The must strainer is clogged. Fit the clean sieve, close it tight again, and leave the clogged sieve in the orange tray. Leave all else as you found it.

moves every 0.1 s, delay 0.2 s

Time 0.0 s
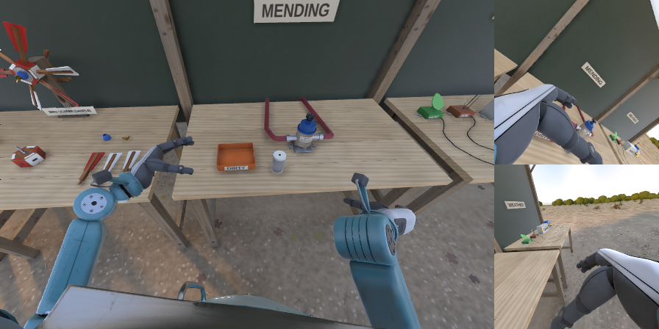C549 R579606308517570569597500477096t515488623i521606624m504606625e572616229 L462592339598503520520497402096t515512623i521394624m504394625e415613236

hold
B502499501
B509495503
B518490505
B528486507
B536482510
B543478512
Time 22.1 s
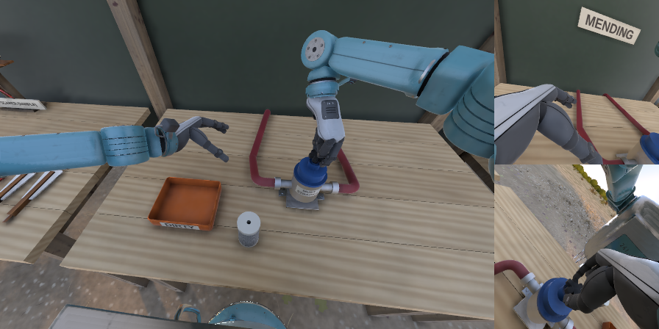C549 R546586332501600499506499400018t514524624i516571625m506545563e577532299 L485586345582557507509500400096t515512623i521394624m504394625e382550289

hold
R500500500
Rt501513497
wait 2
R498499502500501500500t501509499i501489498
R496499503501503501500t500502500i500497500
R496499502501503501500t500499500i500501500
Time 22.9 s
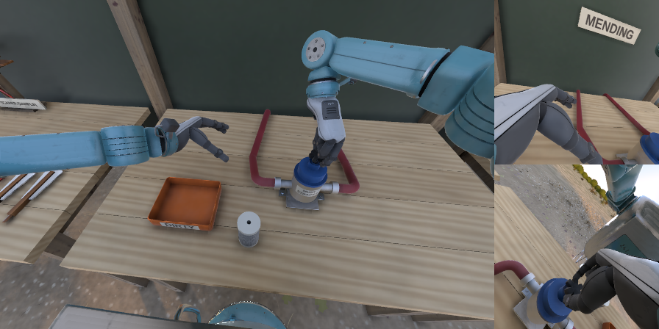C549 R546586332501600499506499400019t514524624i516571625m506545563e577532299 L485586345582557507509500400096t515512623i521394624m504394625e382550289

R497499501500503501500t499498500
R498499500500504500500t499497500i500500499
R498500499500510500500t499496500i500500499
R499500499500527500500t499492500i500504500m500499503
R500501500500544500500t499491500i499505500m500499506e531501490
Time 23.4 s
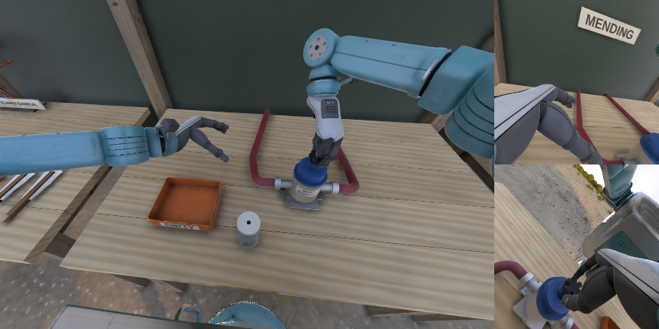C549 R545586332500600500499500400023t516522624i516575625m506545563e577533299 L485586345582557507509500400096t515512623i521394624m504394625e382549289

R501500500500552501500t500494500i499504500m500500506
R501499500500554501500t500498500i499501500m500500506e546496480
R500499500500555501500m500500505
R500500500500555500500m500500504
R500500499500555500500e542489468
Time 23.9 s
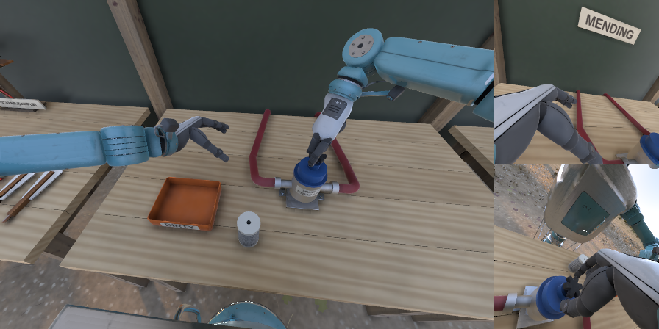C549 R545586332500600500420500440033t515514624i515579625m506544572e598532290 L485586345582557507509500400096t515512623i521394624m504394625e382549288

R500500499500555501500
R500499499501553501500m500500501
R500500500501551501500e518474473
R499499500500544501500
R499499499500536501500
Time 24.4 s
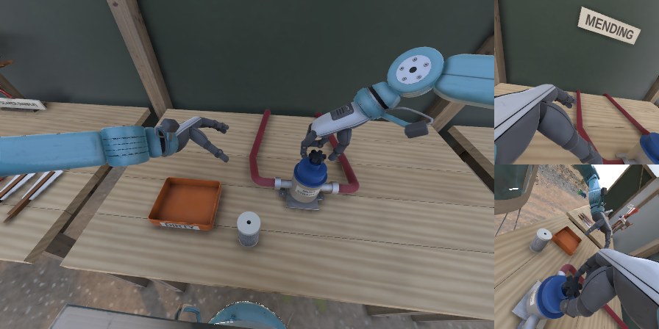C549 R545586332501600500403501523033t515514624i515579625m506544574e613527277 L485586345582557507509500400096t515512623i521394624m504394625e382550289

R500499500500531501500 L500500500
R500500500500530501500e489469494
R500500499499530500500e491481498
R499500499499531500500e497498502
R500500501500531500500e501511506
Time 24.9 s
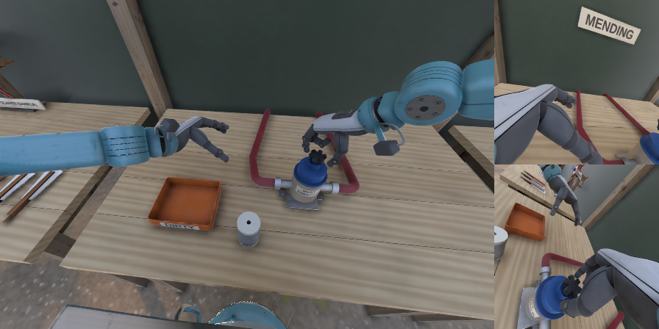C549 R545586332500600500435500576033t515514624i515579625m506544574e612511271 L485586345582557507509500400096t515512623i521394624m504394625e382550289

R500500502501537500500e497513512
R500500501501547500500
R499499501501553500500
R499499501500555500500e459490528
R500500501500555500500
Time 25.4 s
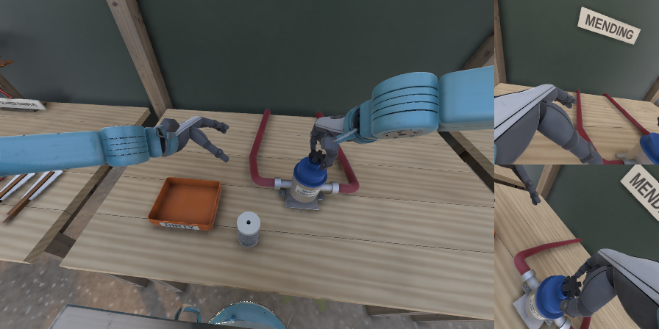C549 R545586332500600500498500600033t515514624i515579625m506544574e609513275 L485586345582557507509500400096t515512623i521394624m504394625e382549289

R500500500500556500500e452495526
R500500500500556500500
R500500500500555499500e456501519
R500501499499554499500e460503515
R499500500500554500500
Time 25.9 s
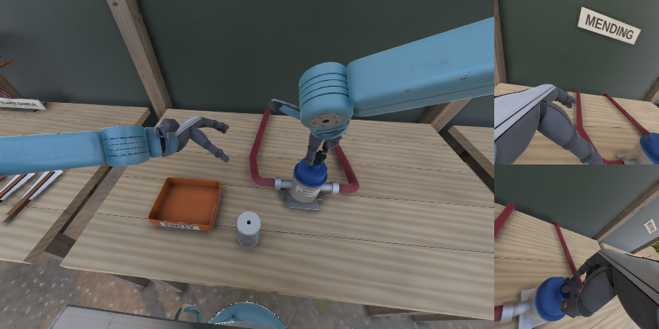C549 R545586332500600500583500556033t515514624i515579625m506544574e587510289 L485586345582557507509500400096t515512623i521394624m504394625e382550289

R499500500500555500500
R500500500500554500500e480517511
R500500500500540500500
R500500500500519500500
R501501500500505500500
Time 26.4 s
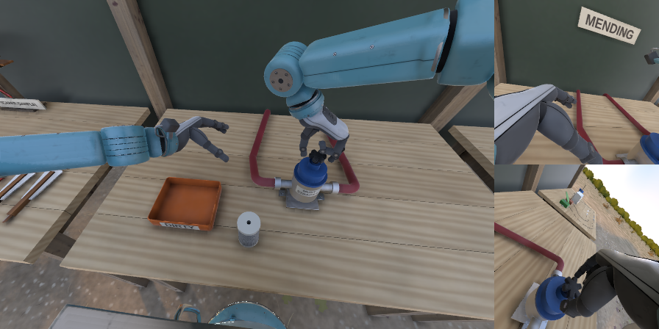C549 R545586332500600500593500463033t515514624i515579625m506544574e571516296 L485586345582557507509500400096t515512623i521394624m504394625e382550289

hold
hold
R500500500500507500500t500503500i500497500e490492499
R500500500500514500500t500509500i500491500e479482496
R499499501500513500500t501503500i501497500e480483495
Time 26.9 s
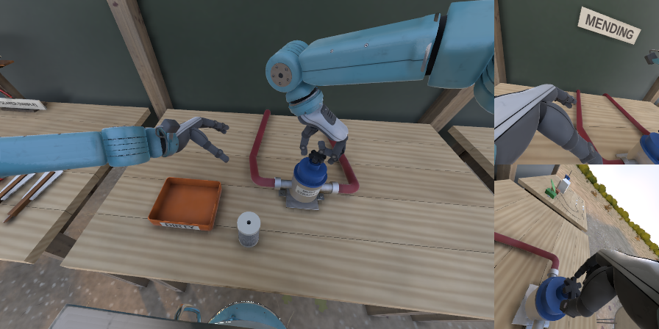C549 R545586332500600499588500453033t515514624i515579625m506544574e570518297 L485587345582557507509500400096t515512623i521394624m504394625e382550289

Rt501513498i501487498m500500498
R500500500500500500500t500502500i500496500m500499500
R501501500500496500500t500502500i500501500m500500501
R500500500500492500500t500508499i501492498m500500499
R500500500500485500500t501520495i503479494m500500497
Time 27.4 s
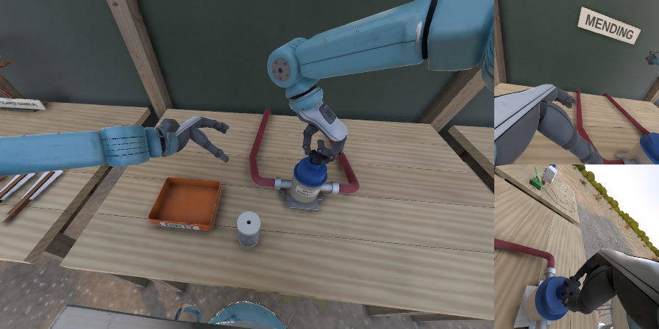C549 R545586332500600499582500442020t515522624i515571625m506543574e564512295 L485586345582557507509500400096t515512623i521394624m504394625e382550289

R501500500500469500500t501517496i502482496
R501500500500454500500t501512497i502488497m500500497e517487492
R501500500500446500500i501489498m500500497e529492492
R500500500500444500500t501514497i502487497m500500497e540501493
R500500501500444500500t501516496i502486496m500500497e544504491
